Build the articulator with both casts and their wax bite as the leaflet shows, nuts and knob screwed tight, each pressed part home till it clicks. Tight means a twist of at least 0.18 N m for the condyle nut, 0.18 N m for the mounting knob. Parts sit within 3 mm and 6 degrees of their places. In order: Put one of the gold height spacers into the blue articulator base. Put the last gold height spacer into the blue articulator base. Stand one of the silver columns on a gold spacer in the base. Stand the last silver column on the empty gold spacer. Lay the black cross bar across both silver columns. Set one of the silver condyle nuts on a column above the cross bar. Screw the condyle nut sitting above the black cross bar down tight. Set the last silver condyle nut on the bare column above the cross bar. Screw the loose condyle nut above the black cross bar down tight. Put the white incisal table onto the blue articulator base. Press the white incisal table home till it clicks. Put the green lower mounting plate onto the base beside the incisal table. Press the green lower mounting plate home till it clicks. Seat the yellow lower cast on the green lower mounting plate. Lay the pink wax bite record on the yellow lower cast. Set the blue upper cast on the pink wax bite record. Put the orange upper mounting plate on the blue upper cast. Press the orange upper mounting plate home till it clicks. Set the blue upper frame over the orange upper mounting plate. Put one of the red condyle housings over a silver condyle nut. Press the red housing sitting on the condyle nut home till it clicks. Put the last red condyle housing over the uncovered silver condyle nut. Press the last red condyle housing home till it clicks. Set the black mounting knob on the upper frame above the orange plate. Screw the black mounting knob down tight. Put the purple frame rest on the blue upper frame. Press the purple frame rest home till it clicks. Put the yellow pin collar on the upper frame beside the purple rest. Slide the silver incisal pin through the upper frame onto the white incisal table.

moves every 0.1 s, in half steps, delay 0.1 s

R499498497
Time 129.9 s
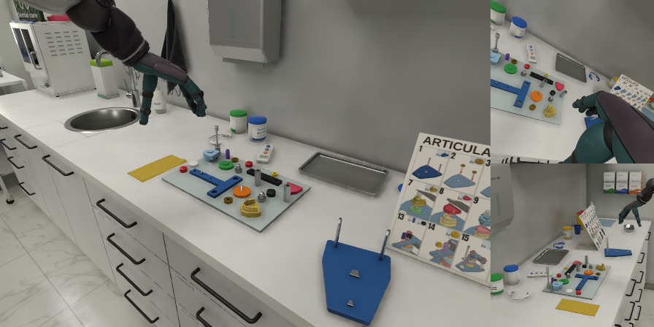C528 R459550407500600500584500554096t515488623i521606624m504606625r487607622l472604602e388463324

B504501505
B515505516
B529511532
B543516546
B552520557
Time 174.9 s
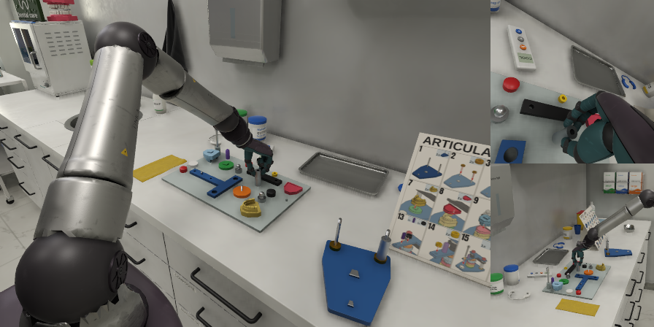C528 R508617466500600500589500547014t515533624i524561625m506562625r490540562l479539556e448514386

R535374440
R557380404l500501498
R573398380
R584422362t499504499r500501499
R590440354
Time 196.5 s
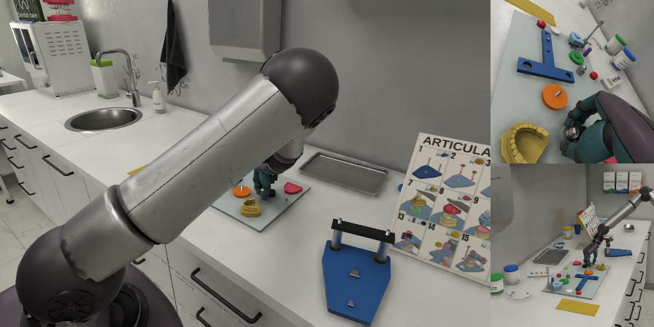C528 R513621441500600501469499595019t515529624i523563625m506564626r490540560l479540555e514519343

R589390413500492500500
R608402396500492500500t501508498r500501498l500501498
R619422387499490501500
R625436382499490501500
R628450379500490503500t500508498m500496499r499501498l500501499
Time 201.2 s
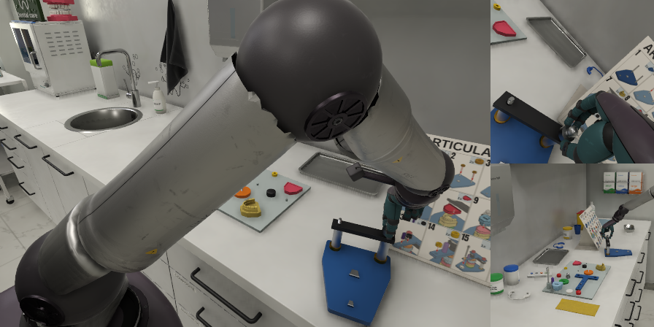C528 R578607381502600499547500588019t515529624i524564625m506563625r490540561l479540555e509507310

R499498501500538500500l501501498
R499498501499538499500t501508498i499498500m500497499r500501498l500500498
R499498501499538499500t501506499l500501498
R497498500499538499500m500498500r499501499l500501499
R497498500500538500500t501506499r499501501l500500501
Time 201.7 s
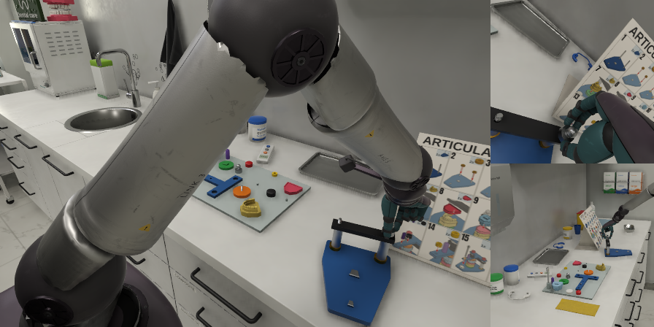C528 R578607381502600498566501576020t514528625i524564625m506562625r490541558l479541552e504503318

R497498500500536500500t502505499i500498500m500499500
R497498500500536500500r500500502l500499502
R499498499500534500500t502504499i500499499r500499502l501499502
R499498499500534500500t502503499m501500500r500499502
R499498499499534499500r500499502l501499502
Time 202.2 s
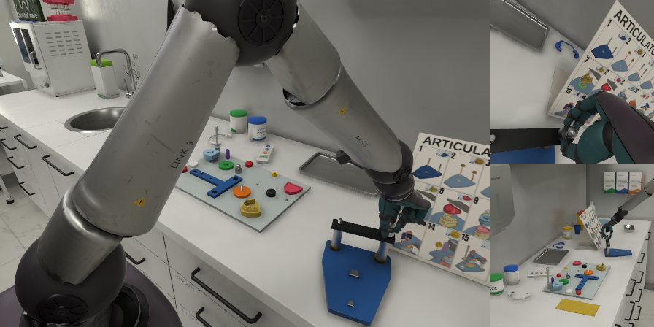C528 R578607381501600498582501558020t514528625i524564625m506562626r490541560l479540555e498499330

R499498501499534499500r500500502
R499496501499534499500t502505499i499498500m500499499
R499496501500532500500t503509498i499496499m499496498r500501500
R499496501500532500500t503514497i499495499m499495498r500501497l500501498
R499498501500532500500
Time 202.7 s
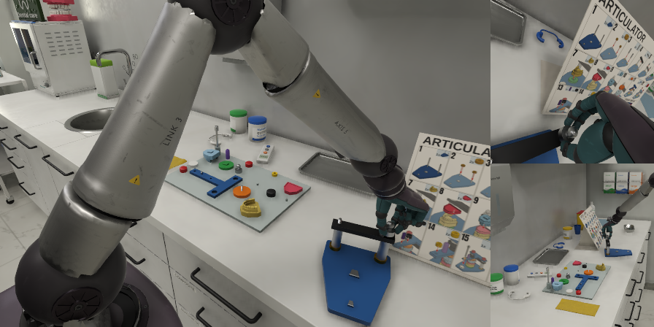C528 R578607381500600497593501536019t514529624i523564625m506562625r490542561l479540556e490498346

R499498501499534499500t503513497l501501498
R500498500499534499500t503509498i500496499m500497499r500501497l500501498
R500498500499534499500t503507498i500497499m500498499l500501498
R500498500500534500500t503506499i500498500m500499500
R499498501500534500500t503505499r500499501l501500500
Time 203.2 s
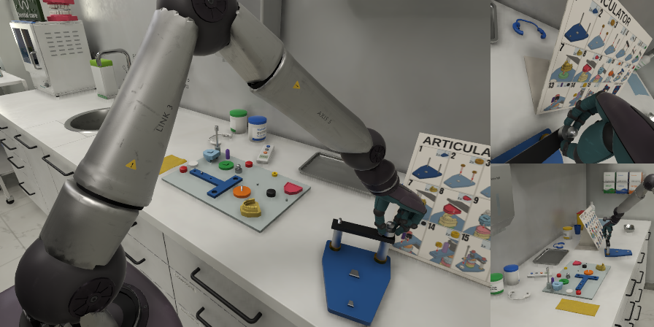C528 R578607381500600497599500514019t514529624i524564625m506562625r490543557l478541552e483501359

R499498501500536500500t503504499i499499500r500499502l501499502
R499498501500536500500t502504499m500499500r500499503
R499498501500538500500t502503499r500499503l500499503
R500498500499538499500i500499499r500499503
R500500500499542499500l500499502
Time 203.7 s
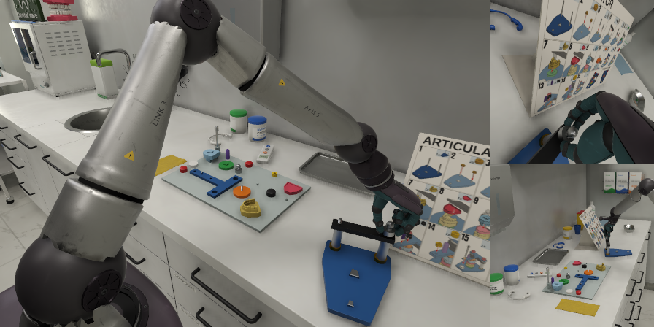C528 R578606381499600498599500490021t514528624i523564625m506563626r490541561l479540555e477506371

R500500500499548501500t502503500r500500502
R499500499499552501500t502508499i500498500m500497499r500500501
R499500499499554501500t502512497i500496499m500495497r500501498l500501499
R496502498500552500500t501513496m500493497r500500497l501501498
R497502497500552500500t500509498m500494498l501501498
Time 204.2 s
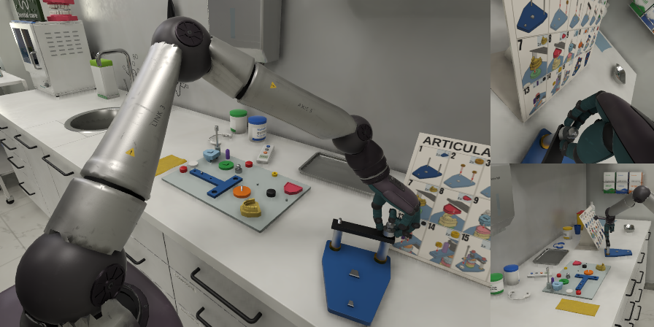C528 R578606382498600497592501461019t516529624i524563625m506564626r490541562l478540556e474514380

R497500497500550500500t500504499i499499500m500496499r500500497l501501498
R497502497500550500500t500505499m500495498l500501498
R497502497500550500500t500505499r499501499
R497502497500550500500t500504499m500496499
R497502497499550501500l500499501
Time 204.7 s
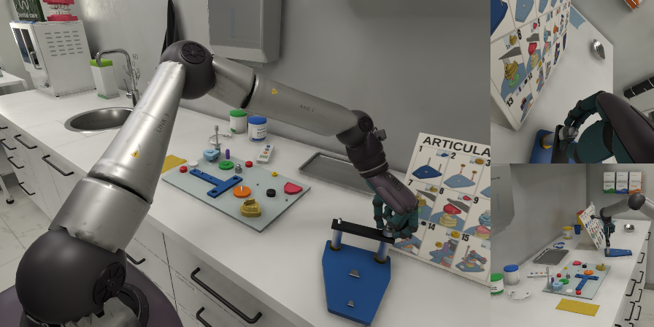C528 R578607382498600498572500430020t516529624i523564625m507564626r490541558l478541553e474525388

R497502497499550501500t500505499m499495499
R499502496499548501500m499495498
R499502496500548500500t499505499i500497499l501500500
R499500496500550500500i500498499
R499500496500548500500
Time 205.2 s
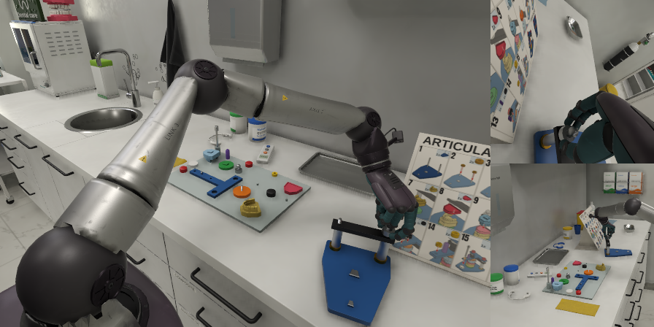C528 R578607381497600499545500411020t516529624i524564625m506564626r490542559l479540554e479532390

R500500497500536500500t500508498i499496499
Rt501511497i499494499m500495498r500501499l500501499
Rt502512497r500501498l500501498
hold
Rt502509498i499496499m500496499r500501498
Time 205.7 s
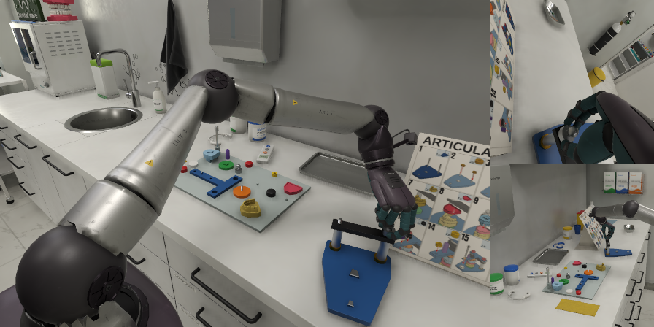C528 R578607381497600499531500405019t514530624i524564625m506563625r490543557l478541552e483536390

Rt502507498i499497499m500497499
Rt502505499i499498499m500498500
R497498500501500499500t501502500i500499500m500499500r500499500
R497498503502492496500t500499500i500501500m500501500
R499496501503456495500t500497500i500503500m500503499r500500501
R499494501502412496500t500495500i500505500m500505500
R499492499501378499500t500494500i500507500m500509500r500498503l500499501
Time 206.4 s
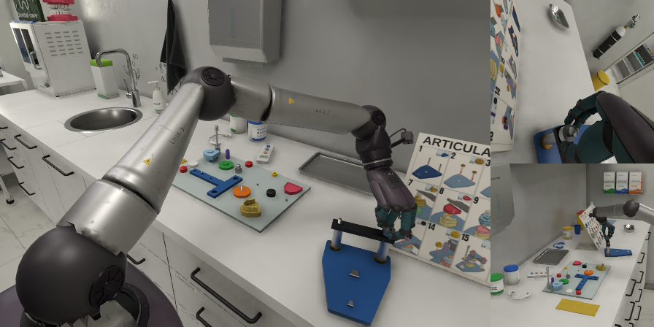C528 R578607382499600500547500412026t514526624i524568625m506566625r490542557l478541552e478531390

R497492497499360499500i500504500m500508500r500497504l501498506
R499494496499354499500m500504500r500497504
R497496497500356497500t501499500r500500505l500500503
R497494497501366499500m500499500l500500502
R499490499503378497500r500501503l500500502
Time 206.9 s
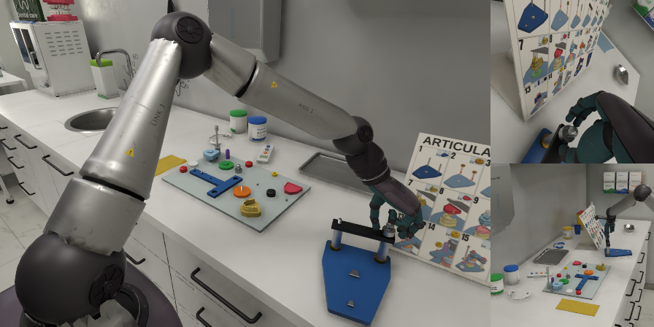C528 R578607381498600499597502475035t515522624i524572625m506573626r490540563l478540557e474512378

R500488500502390496500r500500502e585424312
R501488501503398495500e586454317
R501490499502402496500r500500501e586478325
R503492497503400497500l501500501e587502330
R503492497503396497500e589522335
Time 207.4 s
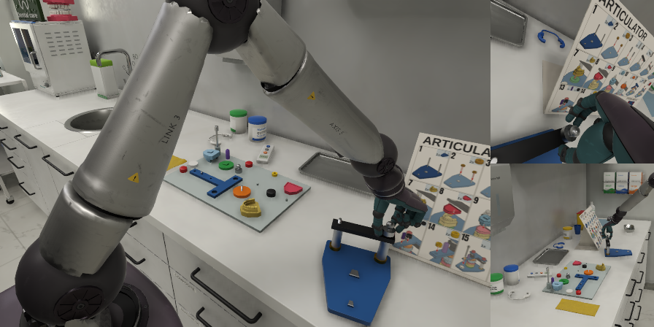C528 R577607381499600498586502551035t515522624i524572625m506573626r490540566l479539559e494498339

R504494499504384499500e593546343
R504494499504370499500t500505500i500495500m500495500
R503494497506360500500
R503496495506354500500t500505500i500495500m500494500
R502498493506352500500t500504500i500495500m500495500
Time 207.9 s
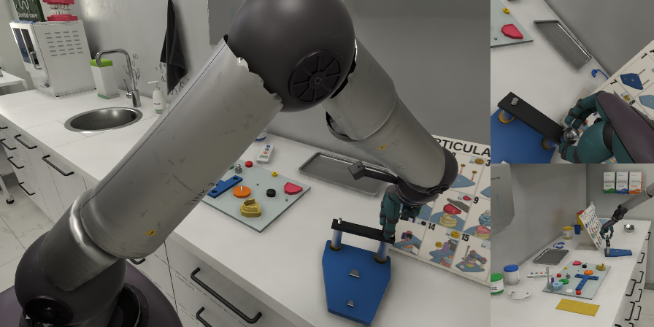C528 R578607382500600498528502596027t515526624i524568625m506568626r490540566l479539560e508506318

R502500493504356502500t500503499i500499500m500499499
R502500493504390502500t500508498i499498499m500498498r500500498l500500498
R500500494501438501500t500513497i499497499m500497498r500500497l500500497
R498498494501510501500t500512497r500500497
R496496496500572500500t500511497i500495499m500496499r500500497l501500497e460440482
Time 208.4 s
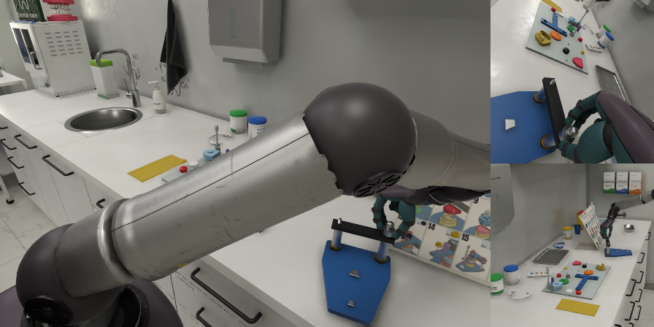C528 R578607381501600500458500591020t516529624i523565625m506564624r490540563l479539557e522524315

R497496497500616500500t500511497i499494498m500496499r500500497
R497496497500636500500m500496499r500500497l501501498
R499496499500636500500t502511497r500500497l500500498
R499494499501628499500l500500498
R499494499501612499500t503512497r500501497l500500498
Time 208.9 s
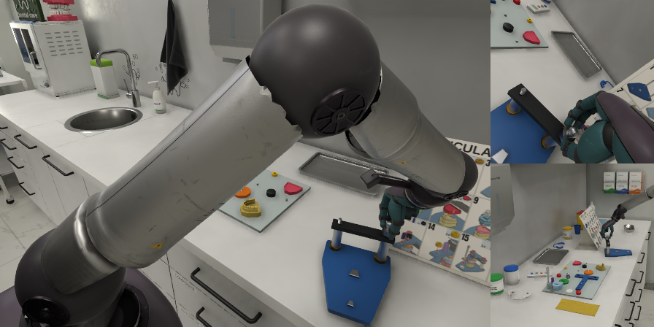C528 R578607381500600499536501593019t514529624i523564625m506563624r490540559l479540554e509507316

R499494499501598499500
R499496499501586499500
R499496501501578499500t504511497r499501499l500501499
R499496501500572497500
R499494501499568499500
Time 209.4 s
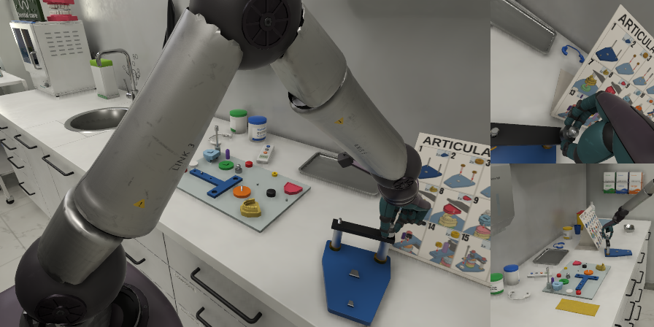C528 R578607381500600500581500558019t515530624i523564625m506563624r490541557l478541552e497498334

R499496501499568499500r500501499l500501499
R499494501500568500500
R499494501499568499500
R499496501499568499500
R499494501499570499500
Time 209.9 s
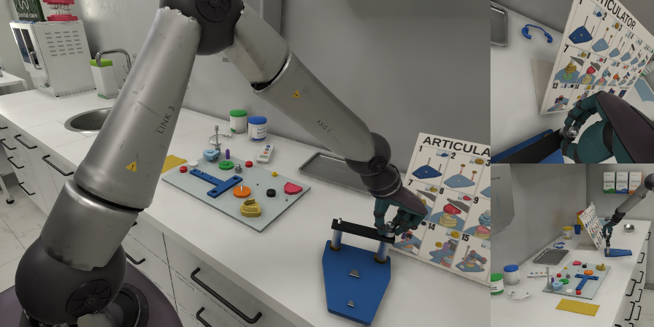C528 R578607381499600500599501517019t516530624i523565625m506563624r490542556l478542551e483501360

R500494503499574499500
R498494504499584499500
R498494504499596499500
R498496504499614499500
R497496503499630499500
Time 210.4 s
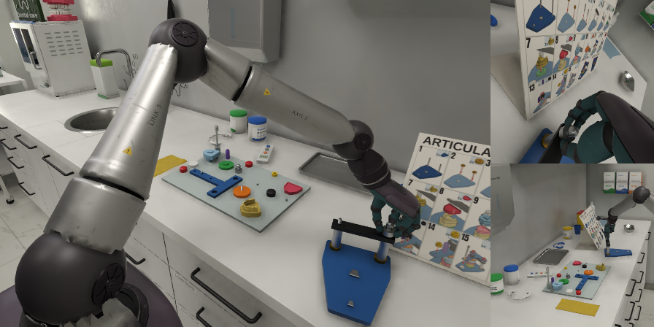C528 R578607381499600501592501461019t516530624i523565625m506563624r490542556l478542551e470520386

R498496504496642498500e530656573
R498496504496644498500
R499498501496610498500
R497498500497568500500
Ri499493499m500494498r500501500
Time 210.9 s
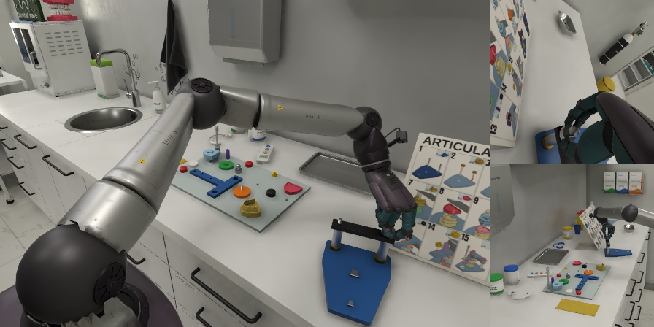C528 R578607382500600500536500407019t516531624i523565625m506564625r490542556l478542551e478542395

Rt503507498i499494499m500495498
Rt502508498i499493498
hold
Rt501506499i499494499m500496499
Rt500502500i500498500m500498500
R499496499500494500500t500499500i500501500m500501500
R500496500500460500500t500497500i500503500m500503500
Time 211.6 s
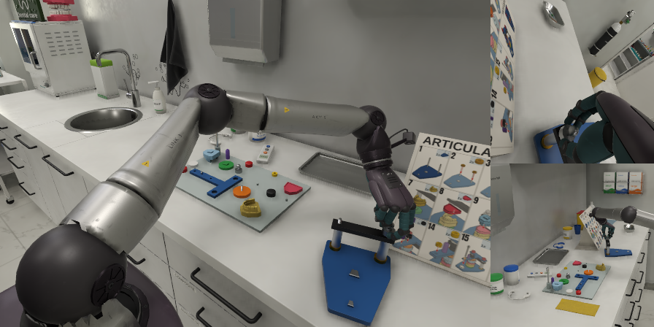C528 R578607382500600499531499405020t517530624i524566626m506564625r490543556l478542551e479543395

R499494499500418500500t500495500i499505500m500505500e439448503
R499492499500382500500t499494500i500505500m500506500r500500503l500499501
R499492496500362500500t499495500m501506500r500499504l501498505
R499494493500356500500m501503500r500496505l500498504
R499496493500358497500t499498500r500498505l501498504
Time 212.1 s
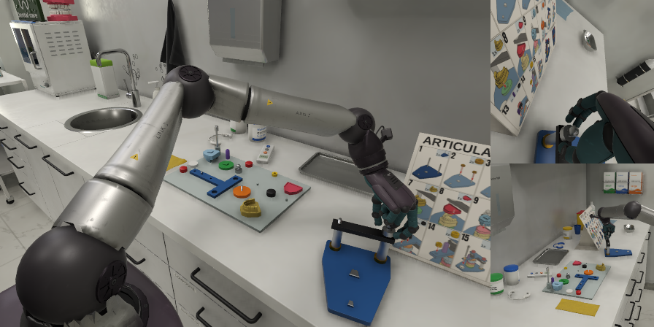C528 R578606382499600500580501439034t516523624i524572626m506572625r490542559l478540554e470526390

R498496494500368497500m500499500r500500504l501498503
R497492497502380496500r500501503
R499488499502390496500r500500502l500500502e588392310
R500488500502398496500r500500502e589426317
R501490499502402496500r500500502e587456327
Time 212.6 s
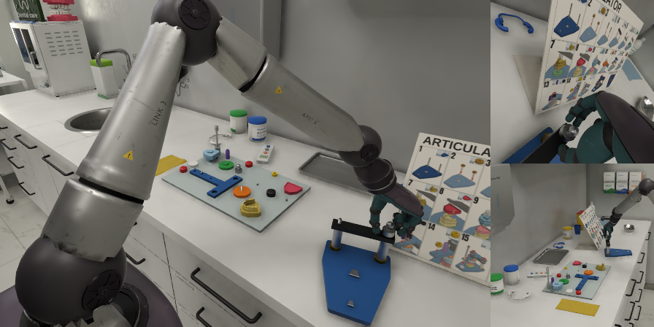C528 R577607381498600499598502518035t515522624i524572626m506572625r490540565l479538558e484501358

R501492499502404496500l500501501
R501494499503402497500
R501494499504394499500
R503494497504378499500
R503496497504364499500t500504500i500494500m500495500e594562404
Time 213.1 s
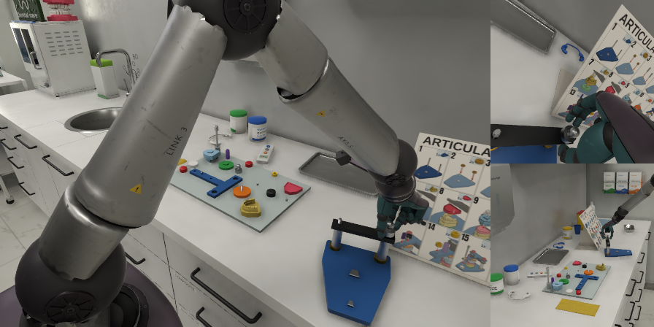C528 R577607382500600498572502569035t515522624i524572626m506572625r490541566l478539559e497499335

R504498496506356500500
R503500495506352500500i500494500m500495500
R500502494504352502500t499503500i500496500m500496500
R501502492503376500500t499503499i500498499m500499499r500500499
R499502493501418501500t500508499i499497499m500498499r500500497l501500498
